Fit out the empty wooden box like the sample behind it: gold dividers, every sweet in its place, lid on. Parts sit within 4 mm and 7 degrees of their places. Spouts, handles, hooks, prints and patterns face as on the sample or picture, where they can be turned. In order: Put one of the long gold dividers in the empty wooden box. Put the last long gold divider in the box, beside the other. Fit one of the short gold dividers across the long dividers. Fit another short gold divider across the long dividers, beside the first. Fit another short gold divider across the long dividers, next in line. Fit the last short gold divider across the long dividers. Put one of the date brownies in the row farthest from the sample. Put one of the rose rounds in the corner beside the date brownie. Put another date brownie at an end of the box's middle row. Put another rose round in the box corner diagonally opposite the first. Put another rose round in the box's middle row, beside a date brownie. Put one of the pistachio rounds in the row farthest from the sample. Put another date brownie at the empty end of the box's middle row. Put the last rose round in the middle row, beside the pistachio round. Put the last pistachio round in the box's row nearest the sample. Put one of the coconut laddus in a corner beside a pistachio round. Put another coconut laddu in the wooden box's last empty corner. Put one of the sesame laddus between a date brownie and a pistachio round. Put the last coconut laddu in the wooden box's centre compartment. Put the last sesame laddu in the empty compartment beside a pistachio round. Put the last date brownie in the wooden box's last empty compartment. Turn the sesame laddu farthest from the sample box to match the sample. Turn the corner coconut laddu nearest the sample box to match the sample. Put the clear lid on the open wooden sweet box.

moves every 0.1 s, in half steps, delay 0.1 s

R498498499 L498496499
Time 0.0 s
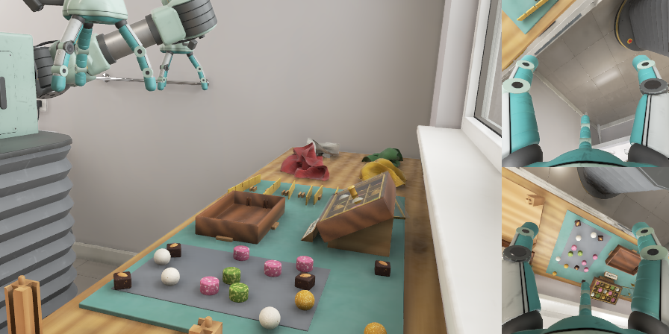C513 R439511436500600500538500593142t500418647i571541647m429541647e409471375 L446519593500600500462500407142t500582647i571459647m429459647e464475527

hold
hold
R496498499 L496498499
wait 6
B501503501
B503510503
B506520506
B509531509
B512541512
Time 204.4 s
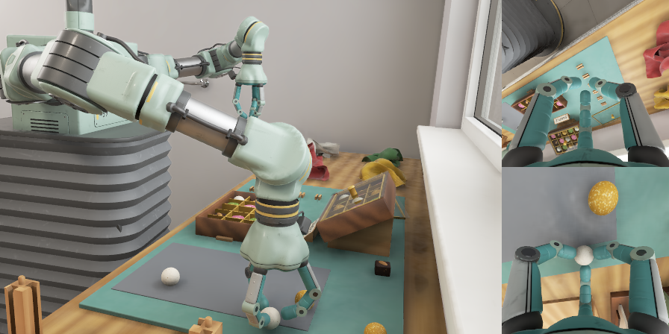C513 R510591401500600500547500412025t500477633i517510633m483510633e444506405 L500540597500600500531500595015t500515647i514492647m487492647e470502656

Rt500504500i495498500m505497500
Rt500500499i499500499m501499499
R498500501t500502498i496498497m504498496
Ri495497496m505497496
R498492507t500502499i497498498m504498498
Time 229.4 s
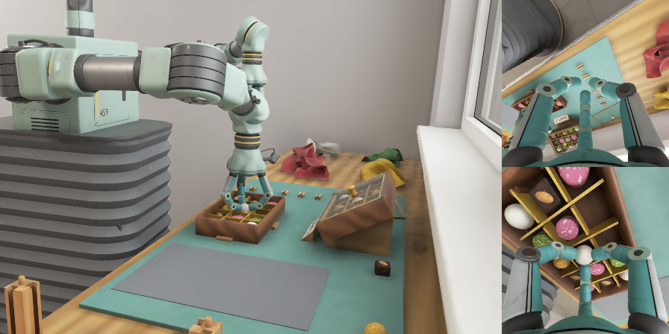C513 R499586511500600500519500402023t500479633i516509632m484509633e476506448 L501540597500600500531500595015t500515647i514492647m487492647e470502656

R499498498
R499500498i497499499m504498498
Rt500501499i499500499m501500499
Rt500499499i501500500m499501500
Rt500498499i502501500m498501500
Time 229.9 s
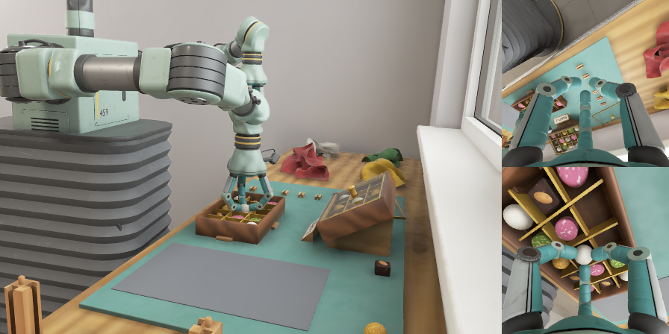C513 R499586511500600500519500402023t500478633i516509632m483509633e476507448 L501540597500600500531500595015t500515647i514492647m487492647e470502656

Rt500496500i504502500m497502500
Rt500496500i506504500m495504500
Rt500498500
hold
hold
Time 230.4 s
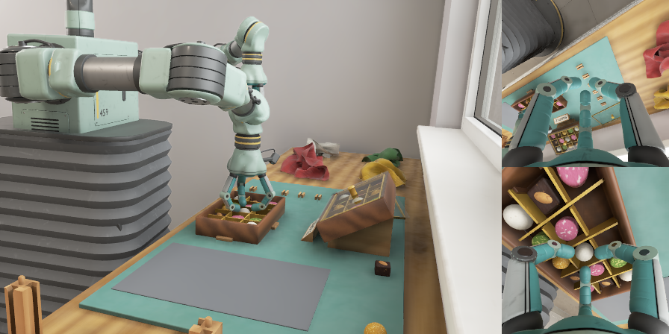C513 R499586511500600500519500402035t500474633i522512632m478513633e476507448 L501540597500600500531500595015t500515647i514492647m487492647e470502656

hold
R498496499
R498486499
R496472499
R498448499
R498430499
R498432499
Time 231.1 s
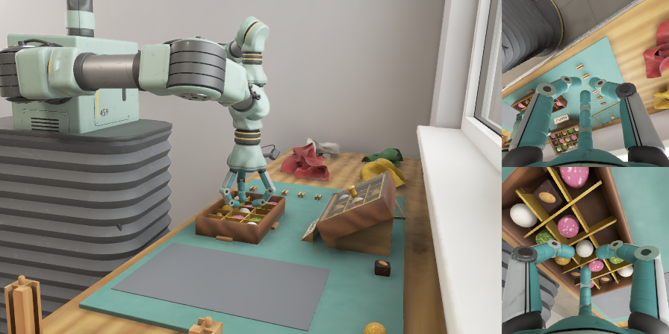C513 R499581511500600500519500402035t500474633i522513632m478513633e475502447 L501540597500600500531500595015t500515647i514492647m487492647e470502656

R498448499
R496472499
hold
R498494499
hold
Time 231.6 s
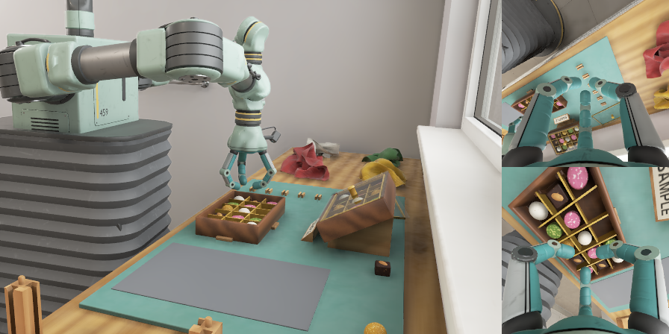C513 R499573511500600500519500402035t500474633i522513632m478513633e474497447 L500540597500600500531500595015t500515647i514492647m487492647e470502656

hold
B500500501
B500499508
B499498520
B499497535
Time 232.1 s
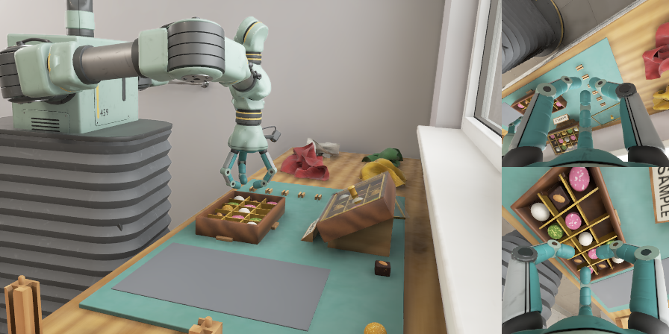C513 R499573514500600500522500402035t500474633i522513632m478513633e476497449 L499540599500600500529500596015t500515647i514492647m487492647e466502658

B499496548
B499495559
B498494567
B498493572
B498493574
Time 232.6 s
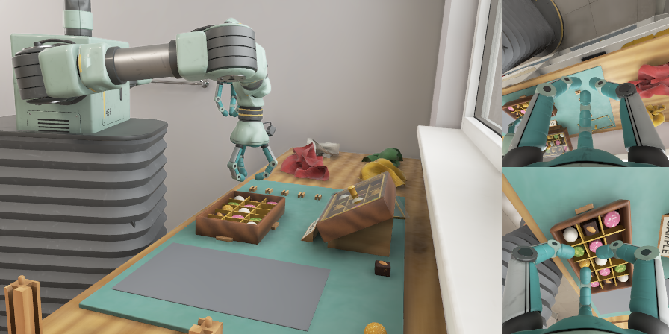C513 R500573535500600500543500410035t500474633i522513632m478513633e492497467 L480540619501600500507500600015t500515647i514492647m487492647e436502669

R497498497 B498494573
B498494569
B498495561
B499495551
B499497539
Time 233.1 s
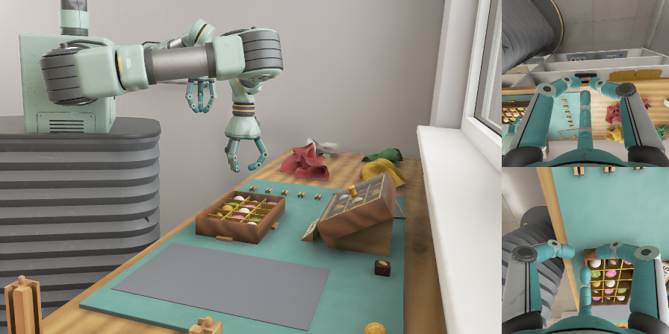C513 R495573558500600500563500422035t500474633i522513632m478513633e503497490 L456540634501600500483500599015t500515647i514492647m487492647e401502672

L499496496501500502500 B499498525
B499499510
hold
hold
hold
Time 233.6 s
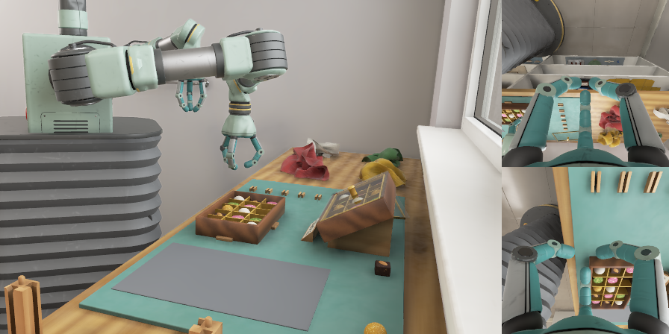C513 R493573562500600500566500425035t500474633i522513632m478513633e505497494 L451540636500600500478500598015t500515647i514492647m487492647e395502672

hold
hold
R497498488t500496500i504503501m496502500
R495498476
R493498456500502500500i504502500
R490496436500504500500
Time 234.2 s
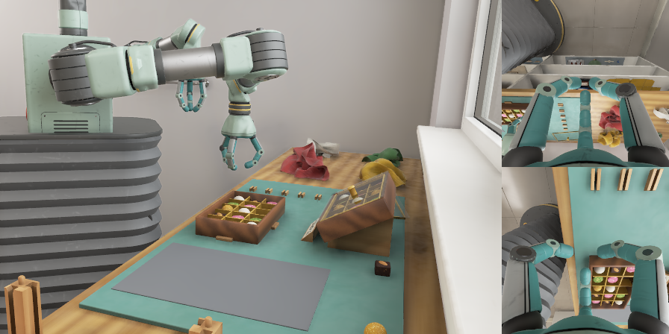C513 R493573560500600500566500425042t500471633i525515633m475514633e505497491 L451540636500600500478500598015t500515647i514492647m487492647e395502672

R486496417500504500500
R486498404500504500500
R486498396500506500500
R487498393500506500500
R491498390500506500500
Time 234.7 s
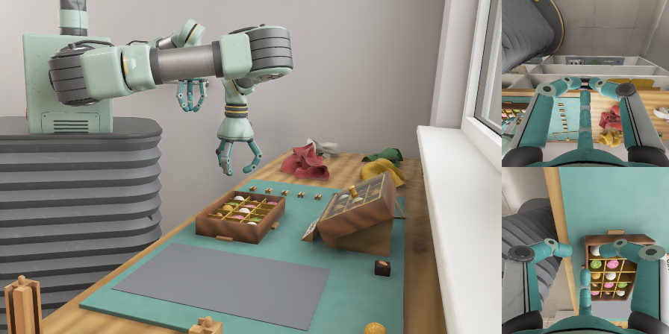C513 R491573541500600500564500423044t500470633i526515632m474515633e506496472 L451540636500600500478500598015t500515647i514492647m487492647e394502672

R492498390
R496498388498506501500
R500498387
R506498386500506500500
R511498382500506500500
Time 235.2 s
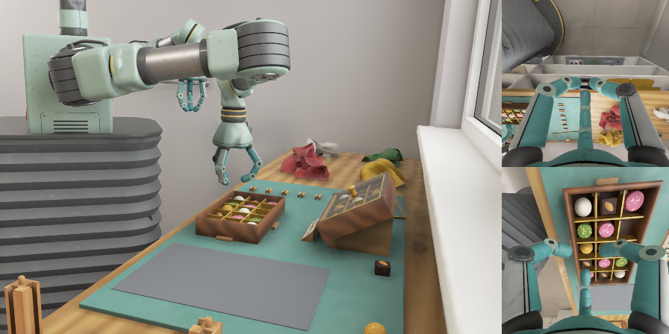C513 R491573517500600500561500421044t500470633i526515632m474515633e500496447 L451540636500600500478500598015t500515647i514492647m487492647e394502672

R515498381
R520498377498504501500
R526498376498504501500
R530498374500506500500
R535498373500506500500
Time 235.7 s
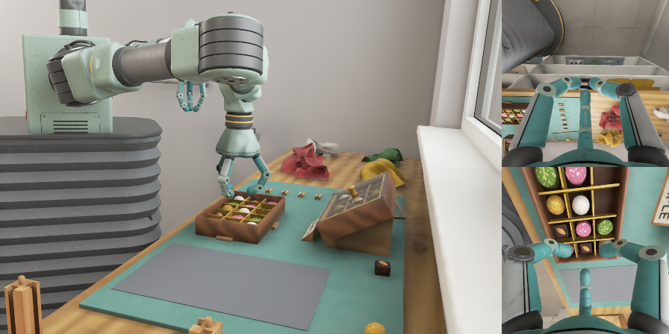C513 R495573491500600500558500418044t500470633i526515632m474515633e485498420 L451540636500600500478500598015t500515647i514492647m487492647e394502672

R541498371500506500500
R547498369
R552498366498506499500
R558498364
R562498363498506499500
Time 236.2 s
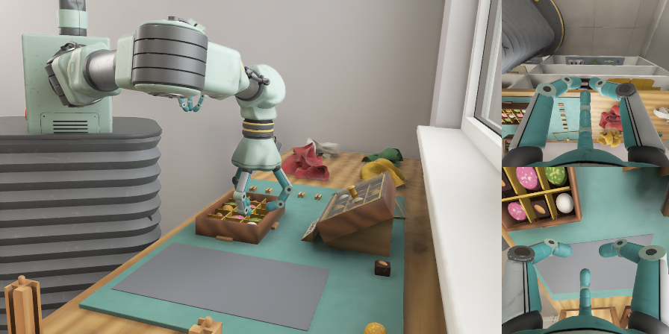C513 R506573462500600501554501416044t500470633i526515632m474515633e467503403 L451540636500600500478500598015t500515647i514492647m487492647e394502672

R567498361
R571498358500504500500
R575498357500504500500
R578498354498506499500
R580498355498506499500
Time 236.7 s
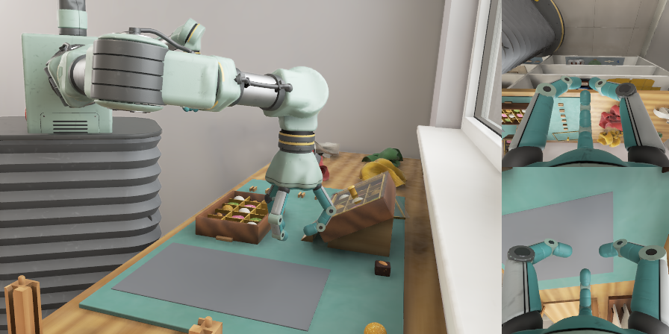C513 R522573432499600501551501414044t500470633i526515632m474515633e461506398 L451540636500600500478500598015t500515647i514492647m487492647e395502672

R583498357
R579504366498504499500
R574512378
R562528400498504499500
R550542421
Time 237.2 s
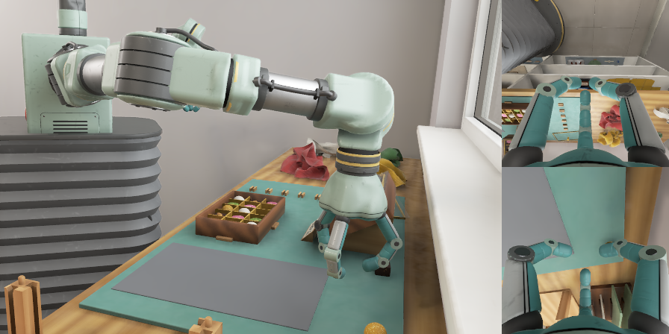C513 R540575402499600501548501412044t500470633i526515632m474515633e472506406 L451540636500600500478500598015t500515647i514492647m487492647e395502672

R533548449
R519544472
R507532489
R501520498499500498500
R499508502
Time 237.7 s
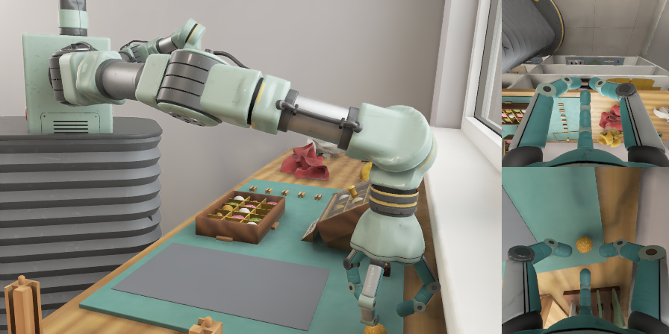C513 R546584393499600500547501412044t500470633i526515632m474515633e480511413 L451540636500600500478500598015t500515647i514492647m487492647e394502672

hold
hold
hold
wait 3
R495496504
hold
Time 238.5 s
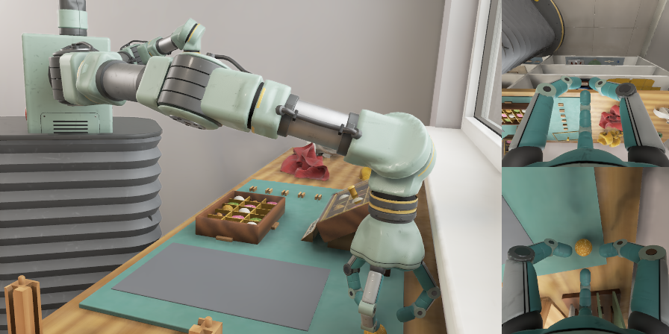C513 R546585393500600500547500412044t500470633i526515632m474515633e480511413 L451540636500600500478500598015t500515647i514492647m487492647e394502672

hold
hold
R497500503
R497506503499500498500
R496514501
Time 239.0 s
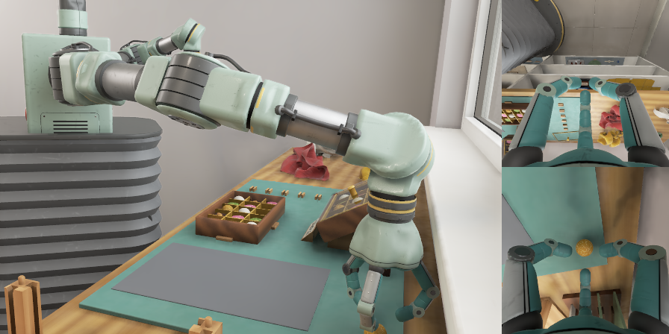C513 R546586393500600500547500412044t500470633i526515632m474515633e480511412 L451540636500600500478500598015t500515647i514492647m487492647e394502672

R496516501
R496516501
R499512502
R498510501
R498508501
